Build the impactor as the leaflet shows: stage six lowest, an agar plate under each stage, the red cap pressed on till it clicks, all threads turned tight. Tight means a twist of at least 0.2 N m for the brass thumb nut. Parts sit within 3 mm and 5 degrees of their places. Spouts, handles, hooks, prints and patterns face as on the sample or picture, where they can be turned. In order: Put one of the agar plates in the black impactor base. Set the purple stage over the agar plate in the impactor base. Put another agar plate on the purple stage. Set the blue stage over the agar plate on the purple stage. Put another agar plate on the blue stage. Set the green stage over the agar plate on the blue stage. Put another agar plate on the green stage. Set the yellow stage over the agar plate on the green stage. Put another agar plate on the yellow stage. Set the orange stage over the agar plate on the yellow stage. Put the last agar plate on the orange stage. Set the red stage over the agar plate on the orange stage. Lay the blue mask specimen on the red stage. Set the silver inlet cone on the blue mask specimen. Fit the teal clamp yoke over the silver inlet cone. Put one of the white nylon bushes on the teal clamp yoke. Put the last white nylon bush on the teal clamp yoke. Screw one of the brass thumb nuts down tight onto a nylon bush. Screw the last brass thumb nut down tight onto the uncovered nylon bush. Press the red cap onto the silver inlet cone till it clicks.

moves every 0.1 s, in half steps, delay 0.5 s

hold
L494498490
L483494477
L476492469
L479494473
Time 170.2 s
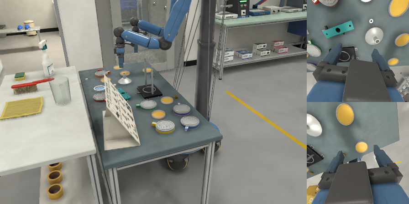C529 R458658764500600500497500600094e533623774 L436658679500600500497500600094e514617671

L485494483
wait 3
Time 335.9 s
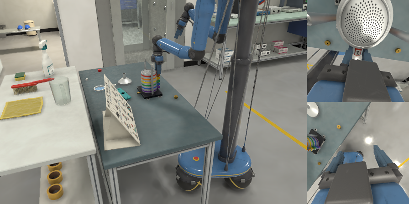C529 R543627750467594512537501593094e614617702 L501670667500600500467500594034e558617612

L496448494495500510500
L463450484495500514500
L435452473493500518500
L418454464491500520500
L416456460493500520500
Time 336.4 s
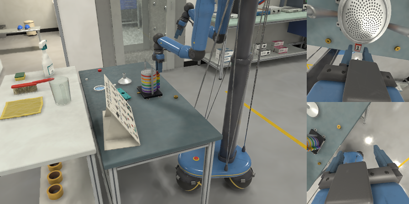C529 R543627750467594512537501593094e614617702 L504666669499600500467500594034e559617611

L418454458493500522500
L422452454491500524500
L433456451491500524500
L443460451491500522500
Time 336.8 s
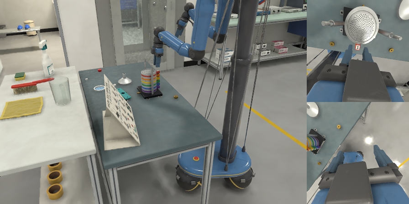C529 R543627750467594512537501593094e614617702 L497655665488599496467500594034e558617613

L460470458493500518500
L476478469495500514500
L491490484
L498498494
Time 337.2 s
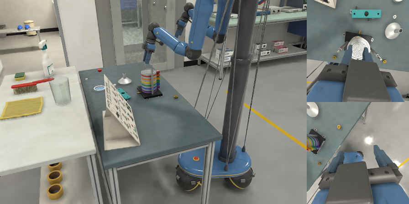C529 R543627750467594512537501593094e614617702 L478645656472596490467500594034e554616615

hold
hold
hold
B500498503
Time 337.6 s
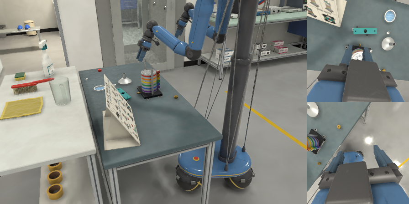C529 R543627750467594512537501593094e614617702 L469638647459590485467500594034e554616614

B500495509
B500491516
B500488522
B500484528
B501481534
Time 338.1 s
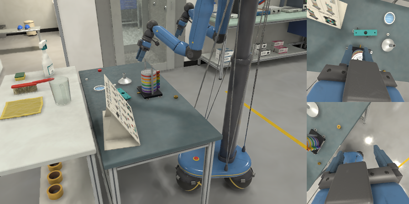C529 R543627750467594512537501593094e614617702 L469638646459590485467501594034e554616613

B501478540
B501475546
B501472551
B501470556
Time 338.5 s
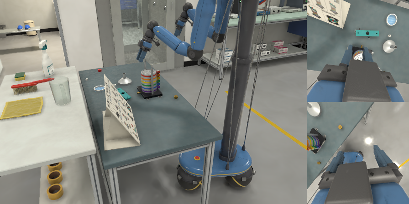C529 R540627750467594511532501595094e613617706 L470638643460590483463501593034e557616614

B502467560
B502465565
B502463569
B502461572
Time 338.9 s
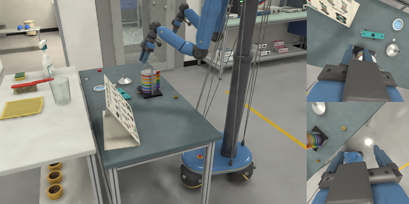C529 R531627750466594506521501598094e610617715 L476638635462590478452501588034e565616617

B503459575
B503457578
B503456580
B503456581
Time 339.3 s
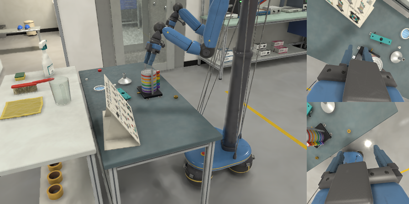C529 R519627747465594500502501600094e602617727 L486638624466590472437500577034e577616623

B503455582
B503455583
B503455584
B503455583
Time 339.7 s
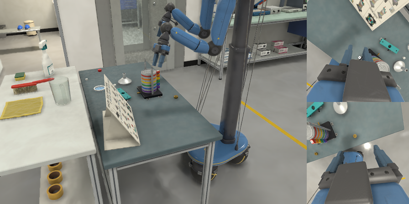C529 R505627741466594492479501598094e590617740 L501638613474590465421501561034e589616633

B503455582
B503456581
B503457579
B503458577
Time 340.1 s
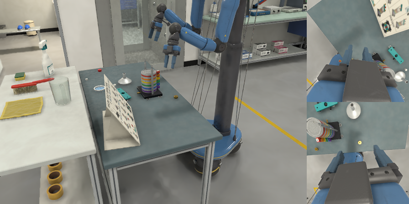C529 R491627731469594484455501589094e574617752 L519638606483590459408501539034e600616647

B503460574
B502462571
B502464567
B502466563
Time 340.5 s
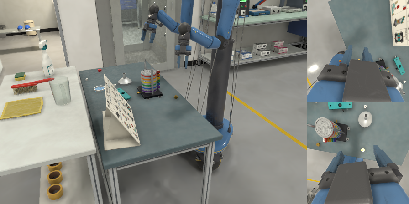C529 R480627717474594476434501575094e556617758 L539638603494590456401501514034e607616664

B502468558
B501471554
B501474549
B500476543
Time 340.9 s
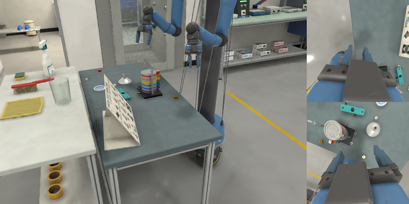C529 R474627703480594471419501558094e538617760 L557638605504590456400501491034e609616680

B500479537
B500483531
B501487526
B500490519
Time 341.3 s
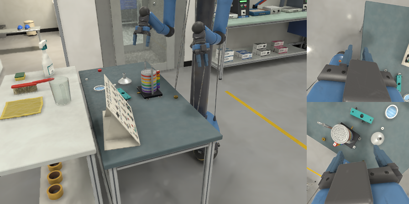C529 R471627690486594468409501542094e524617758 L571638610512590458404501473034e609616693

B500493513
B500496506
hold
hold
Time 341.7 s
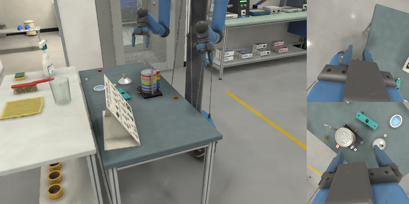C529 R470627682490594466405501531094e513617755 L579638615518590460408501461034e607616702

hold
R500500500
R500508500e500510500 L500508500e500510500
R500524500e500524500 L500524500e500524500
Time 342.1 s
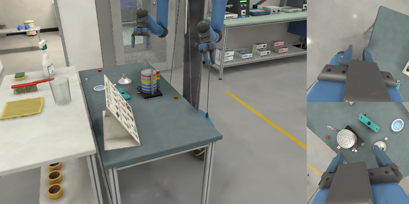C529 R471627679491594466404501527094e511617755 L582638616519590460409501458034e606616704

R500538500e500536500 L500538500e500536500
R500546500e502540504 L500546500e502540502
R500548500e504540506 L500548500e502540504
R500544500e502540502 L500544500e500540502
